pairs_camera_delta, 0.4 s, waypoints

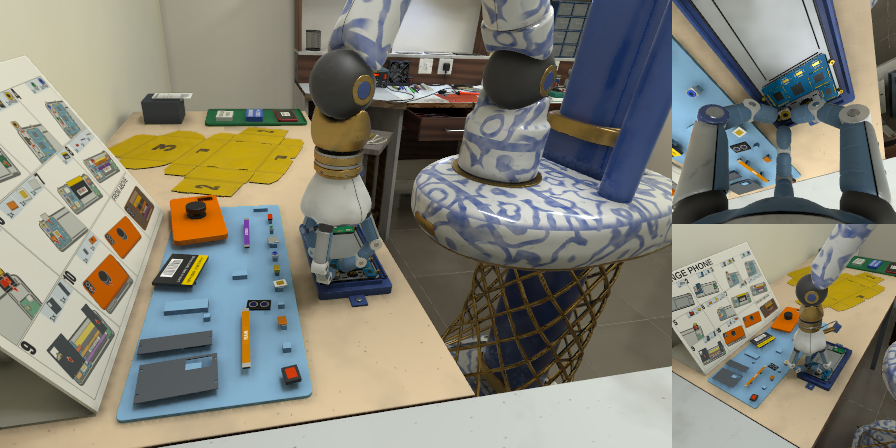R -5 66 583, -5 88 47, 67 38 -64, 18, tips 0 -17 133, 15 8 132, -15 8 133. Base. Camera 360, 5 -88 -47

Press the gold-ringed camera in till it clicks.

position x=+0 y=-2 z=-1 grip=-16 thumb thumb_x=+0 thumb_y=+9 thumb_z=+0 index index_x=-6 index_y=-4 index_z=+0 middle middle_x=+8 middle_y=-5 middle_z=+0 | base forward=+0 left=+0 turn_left=+0.0
